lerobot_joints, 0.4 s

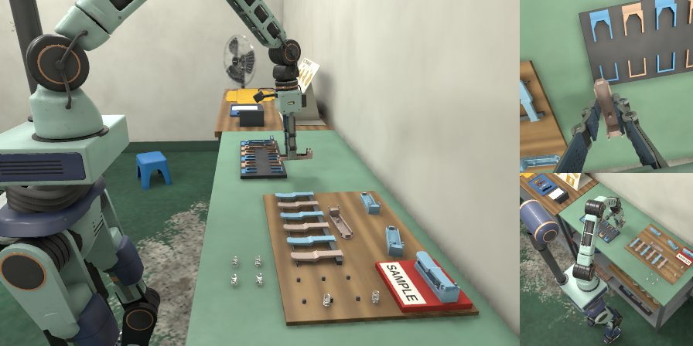R joints -28 45 -1 92 -2 39 24, 541 245 84, 9 0 -100, -8 100 -1, 25. Torso joints 439. Base. Camera 394 -793 435, 5 93 -38, 100 -5 0
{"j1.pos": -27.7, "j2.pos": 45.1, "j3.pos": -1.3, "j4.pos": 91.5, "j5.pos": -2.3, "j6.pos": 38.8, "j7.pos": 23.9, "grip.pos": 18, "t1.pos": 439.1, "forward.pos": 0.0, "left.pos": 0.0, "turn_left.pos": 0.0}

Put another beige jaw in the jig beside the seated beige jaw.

{"j1.pos": -39.5, "j2.pos": 46.8, "j3.pos": -3.0, "j4.pos": 88.0, "j5.pos": -1.3, "j6.pos": 41.5, "j7.pos": 37.1, "grip.pos": 0, "t1.pos": 439.1, "forward.pos": -0.1, "left.pos": 0.1, "turn_left.pos": 0.0}
